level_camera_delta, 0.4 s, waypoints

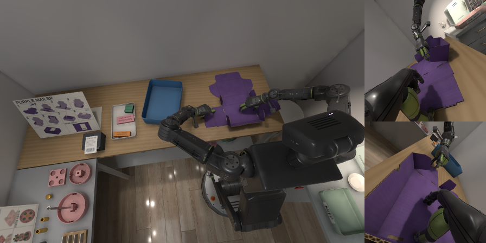R 436 1113 595, -2 100 6, -100 -2 -1, 76, tips 15 -1 124, 24 89 125, 6 91 125, -10 41 65, -21 40 58. L 153 1108 549, 34 93 14, -87 36 -34, 43, tips 14 -6 116, 15 -85 116, 6 -44 74, -10 -40 66, -22 -39 59. Base. Camera 1130, -3 91 41, 100 3 0

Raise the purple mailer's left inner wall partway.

R503514499500500498498t500503500i500503500m500499501r500500500l501500499 L507489501500501497486t502493499m500500500r500500500l500500501 B500500500
